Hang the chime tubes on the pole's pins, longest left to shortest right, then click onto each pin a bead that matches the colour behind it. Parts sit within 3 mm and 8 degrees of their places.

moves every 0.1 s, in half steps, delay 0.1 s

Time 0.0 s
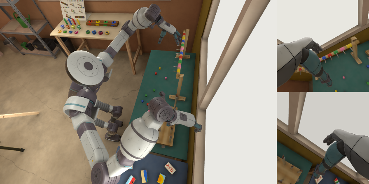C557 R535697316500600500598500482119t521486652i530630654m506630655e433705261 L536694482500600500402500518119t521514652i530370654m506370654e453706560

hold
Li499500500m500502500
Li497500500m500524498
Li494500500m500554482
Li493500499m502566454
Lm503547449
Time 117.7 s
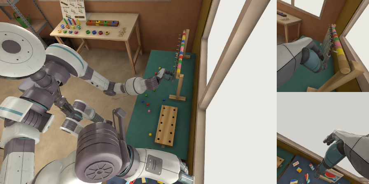C557 R502627258500600500596500474119t521486652i530630654m506630655e393632214 L541748438578561510513500401002t522458653i525427655m509444578e404767434

L505504498
hold
hold
hold
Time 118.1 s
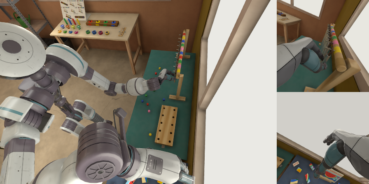C557 R502627259500600500596500474119t521486652i530630654m506630655e393632214 L544748438579561510512501401002t522458653i525427655m509444578e405767434

hold
L500502500t501493498i501508497
L500502500t500498499i500503499
L500502500t500501500i500499500
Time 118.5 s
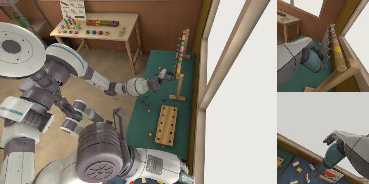C557 R502627259500600500596500474119t521486652i530630654m506630655e393632214 L544748438579561510512501401002t522459653i525427655m509444578e405767434

L500502500
Li500499500
Lt500501500i500499500
Lt500503500i500497500
L498498499t500507500i499492500m500501504
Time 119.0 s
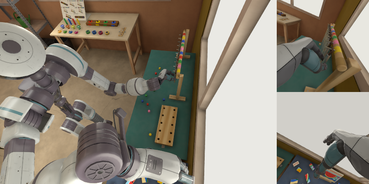C557 R502627259500600500596500474119t521486652i530630654m506630655e393633214 L544748438579561510512501401005t522460653i525425655m509444578e405767434

L481488494t499509500i498490500m500502508e493502508
L461482483501502503500t499508500i498491500m500501510
L442496455502508508500t500504500m500500509e471508512
L432516424504514514500t500501500e468508517
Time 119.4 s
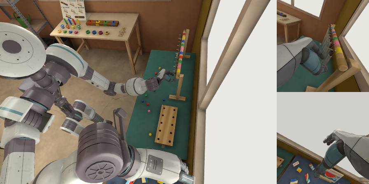C557 R502627259500600500596500474119t521486652i530630654m506630655e393633214 L540747436578561510512501401018t522469653i523415655m509446586e404768435

L432538404507518520500i500500499e470506518
L436552397508520523500m500500502e470510502
L440556392507522524500e470510484
L440560392506524526500e469512477
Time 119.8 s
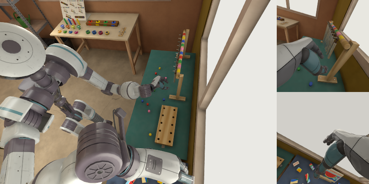C557 R502627259500600500596500474119t521486652i530630654m506630655e393632214 L527753419572570505501506400020t522470653i523414655m509446592e397769437

L442558393508526527500e475510475
L443562396509528530500e479508475
L445564395510528533500e485506474
L447562396510530533500e491504470
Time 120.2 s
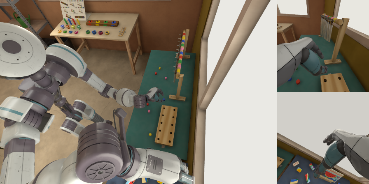C557 R502627259500600500596500474119t521486652i530630654m506630655e393632214 L513767395556583497479511403020t522470653i523414654m509446592e391772431

L449562393510530533500e494504465
L450562391510528533500e497504460
L455558387509528530500e505500453
L456556388509528530500e508498447
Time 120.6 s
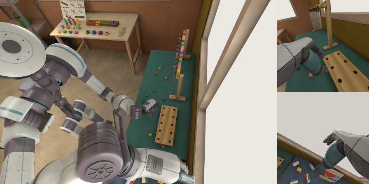C557 R502627259500600500596500474119t521486652i530630654m506630655e393633214 L503779376538592495461511409020t522470653i523414654m509446592e391772425

L455558387508528532500e509498441
L459556387508528532500e511496438
L462560395507526529500e511494442
L465560410508526527500
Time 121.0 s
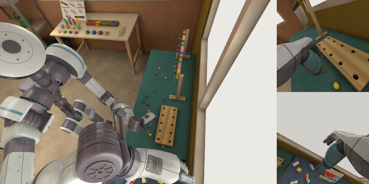C557 R502627259500600500596500474119t521486652i530630654m506630655e393633214 L493790353517599496442507419020t522470653i523414654m509446592e393772413

L473554437506520522500
L482540463503514515500
L491522484500508509500
hold
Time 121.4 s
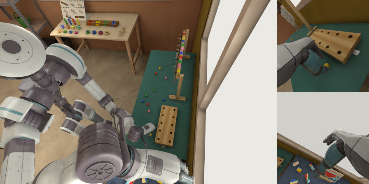C557 R502627258500600500596500474119t521486652i530630654m506630655e393632214 L487801339501600500431501428020t522470653i523414654m509446592e394771405

L500500500
hold
hold
hold
L501512503t500498500
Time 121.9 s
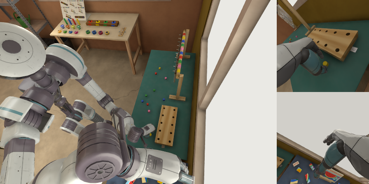C557 R502627259500600500596500474119t521486652i530630654m506630655e393632214 L486802338500600500429500429020t522470653i523414654m509446592e394770405

L499524506t500495500i500503500
L497530505t500495500
L499524502t500495500i500503500
L500514500t500496500i500503500
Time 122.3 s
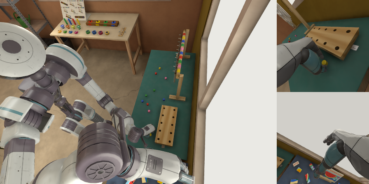C557 R502627259500600500596500474119t521486652i530630654m506630655e393633214 L486806339499600500429499429014t522465653i523416654m509446592e393771406

Lt499496500i500503501
Lt499496500i500504501
L500500500t500496500i501505500
Lt500495500i501507500
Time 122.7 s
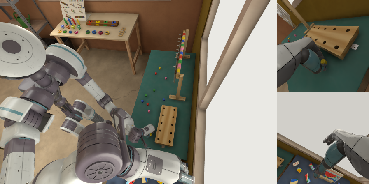C557 R502627259500600500596500474119t521486652i530630654m506630655e393632214 L486808339500600500429499429008t521461653i523420655m509446592e392771406

L500496500t500498499i500504499
L501478503501500498500t501495498i501507498m500500498
L504456509497498496500t501490497i501511497m500501496e509500509
L513432534493496487500t502488497i502511497e505502532
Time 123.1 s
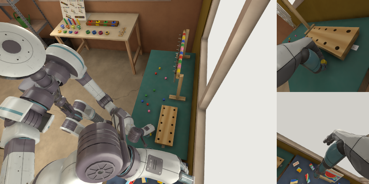C557 R502627259500600500596500474119t521486652i530630654m506630655e393633214 L486805339500600500430500429006t521460653i523422655m509446591e392771406

L523420563488494480500m500500496e496506557
L529420589485492474500t501489497m500500496e485508578
L534426601480490469500m500500496e477506588
L537432609481490464500m500500496e471504596
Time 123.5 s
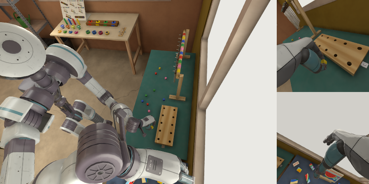C557 R502627259500600500596500474119t521486652i530630654m506630655e393633214 L491790352515598491433504426005t521460653i524423655m509446586e392772416

L538432610480488462500e466502595
L538434610478488461500t502489497m500500496e462498595
L539436608476488460500e457494592
L538436610477488458500e454490589
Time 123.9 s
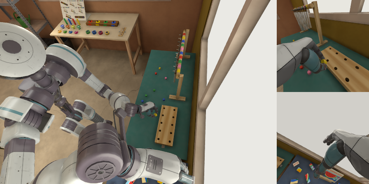C557 R502627259500600500596500474119t521486652i530630654m506630655e393633214 L500776373540589479441508420005t521460653i524423655m509446581e385772435

L537438609477486458500m500499498e451490585
L537438609476486455500e453488579
L540438606475486454500e453486570
L540440606475486454500e452486558
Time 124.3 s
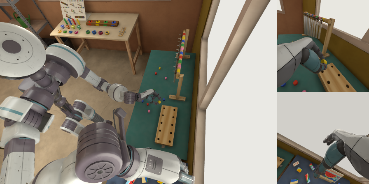C557 R502627259500600500596500474119t521486652i530630654m506630655e393633214 L508762394566569471451510414005t521460653i524423655m509445579e376770452

L540440606475486454500e455486546
L538440605475486454500e459490533
L538440605476486455500e465494518
L542442603476486455500e477500501
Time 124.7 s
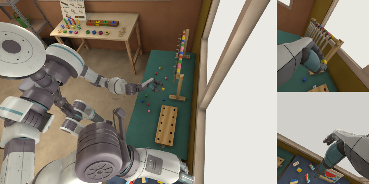C557 R502627259500600500596500474119t521486652i530630654m506630655e393632214 L517748415586540468462508408005t521460653i524423655m509445579e368767462

L546442600476486457500e489506487
L549448590477486463500e506510476
L551454578481488467500e521510470
L545464556488492475500
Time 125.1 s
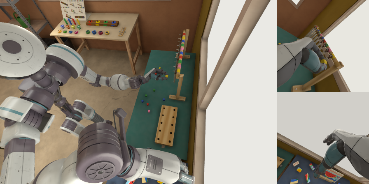C557 R502627259500600500596500474119t521486652i530630654m506630655e393633214 L526735435595511471471502404005t521460653i524423655m509445579e365768462

L532478538492494485500
L517492518495496493500
hold
hold
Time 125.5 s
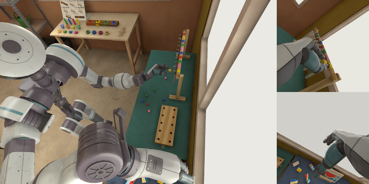C557 R502627259500600500596500474119t521486652i530630654m506630655e393633214 L532731442597500474474500403005t521460653i524423655m509445579e370769458

Lt503489497m500499500
hold
L504500497502498501500
L512500495501496503500
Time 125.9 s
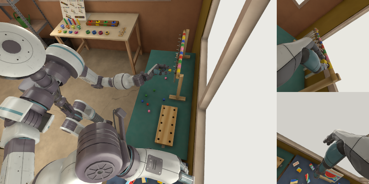C557 R502627259500600500596500474119t521486652i530630654m506630655e393632214 L532731442597500474474500403006t522460653i524422655m509444579e370769457

L518500492
L520502493
L519502494
L516500495e518498501
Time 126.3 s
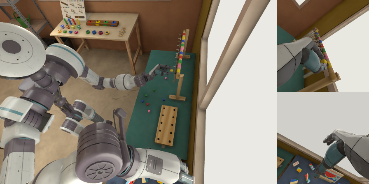C557 R502627258500600500596500474119t521486652i530630654m506630655e393632214 L536731440597501476476500403006t522460653i524422655m509444579e373769455

L513500498
hold
L503500499
hold
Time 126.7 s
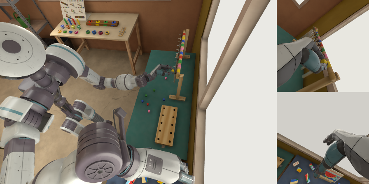C557 R502627259500600500596500474119t521486652i530630654m506630655e393632214 L538731440597501476476500403006t522459653i524422655m509444579e376769455

hold
Lt502492498i501508498
L503500499t500497499i500503499
Lt500501500i500499500
hold
Lt500501500i500499500
Lt500501500
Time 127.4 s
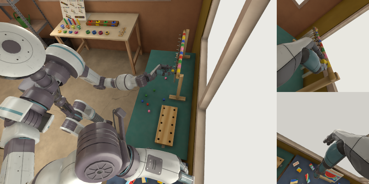C557 R502627259500600500596500474119t521486652i530630654m506630655e393632214 L538731440597501476476500403008t522461653i524421655m509444579e376769455

Lt501503500i500497500
L495500504t500507500i499494500m500501504
L482500508i499495500m500500507
L467500514i499498499m500500507
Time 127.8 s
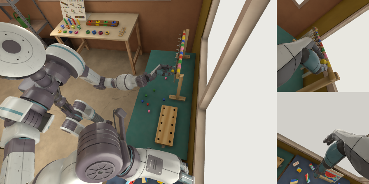C557 R502627259500600500596500474119t521486652i530630654m506630655e393632214 L538731440597501476476500403013t522464653i523417655m509445580e376769455

L471500525m499500507
L485500535501502498500m499500503e479490534
L505500537m500500503e497488535
L518504530501502498500m500500503e506490526
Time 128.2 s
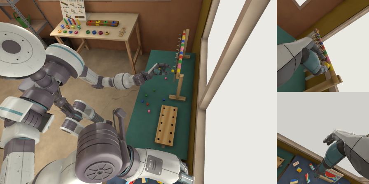C557 R502627258500600500596500474119t521486652i530630654m506630655e393632214 L533731444597501476476500403018t522468653i523415654m508445588e370768458

L524502515498502499500e516496509
L522502501m500500502e519500499
L524502493m500500502e524502490
L528502490e527502488
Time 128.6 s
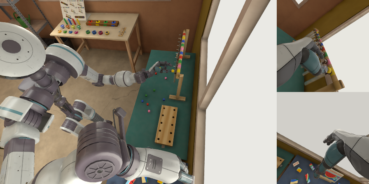C557 R502627259500600500597500474119t521486652i530630654m506630655e393633214 L535731448596500474474500404019t522469653i523415654m509445591e371767462

L529502493t500499500
L526504494
L510504499t502499501
L496504503
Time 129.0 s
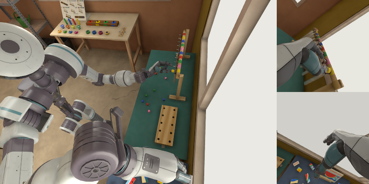C557 R501626259501600500597499474119t521486652i530630654m506630655e393632214 L536731448596499472472500404018t520469652i523415654m509445593e372767463

L495504502t502499501
hold
L498498499
Lt500501500
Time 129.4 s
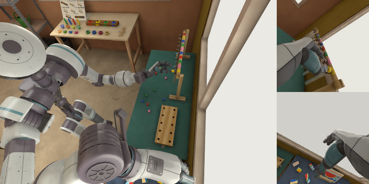C557 R502627258500600500596500474119t521486652i530630654m506630655e393633214 L535732448596500473473500404017t522468653i523415654m509445593e371767462

hold
hold
L481504497503500504500t500502500i500499501e483496514
L460510490504500509500e469492524
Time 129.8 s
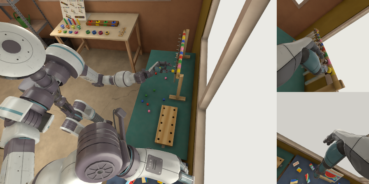C557 R502627259500600500596500474119t521486652i530630654m506630655e393632214 L535731448597500474474500403018t522468654i523415654m509445593e371767461

L444528465510502524500i500499500e464488533
L441542436514504537500t500501500e477488533
L444552415517504548500e496490525
L446560407517504552500e512496507
